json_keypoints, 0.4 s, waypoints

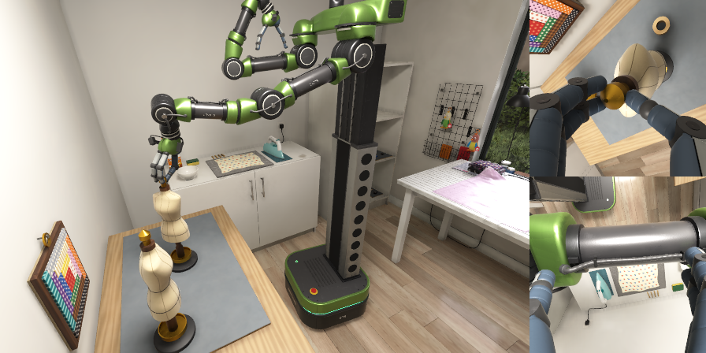R 251 -230 1625, 0 0 -100, 100 0 0, 126, tips 0 -75 146, 12 74 147, -12 74 147. L 825 277 1226, 37 23 -90, -51 -76 -41, 17, tips 0 16 143, 12 -19 148, -12 -18 147. Base. Camera 707 1148 1599, -24 -87 -43, -96 29 -5
{"right": {"points": [251.6, -230.1, 1745.4, 178.4, -230.2, 1625.5, 324.5, -230.2, 1625.4], "thumb": [0.0, -74.9, 145.6], "index": [11.5, 73.7, 146.7], "middle": [-11.5, 73.7, 146.7]}, "left": {"points": [780.2, 249.0, 1333.7, 815.5, 262.6, 1218.3, 834.6, 290.7, 1233.5], "thumb": [0.0, 15.6, 142.9], "index": [11.5, -19.4, 147.5], "middle": [-11.5, -18.0, 146.9]}, "base": [0.0, 0.0, 0.000]}

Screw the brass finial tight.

{"right": {"points": [252.5, -229.5, 1745.4, 179.3, -229.7, 1625.5, 325.4, -229.7, 1625.3]}, "left": {"points": [768.6, 283.9, 1330.8, 814.6, 282.3, 1219.4, 834.4, 278.6, 1229.9], "thumb": [0.0, 6.1, 140.2], "index": [11.5, -4.5, 142.1], "middle": [-11.5, -5.2, 142.2]}, "base": [-0.1, 0.0, 0.000]}
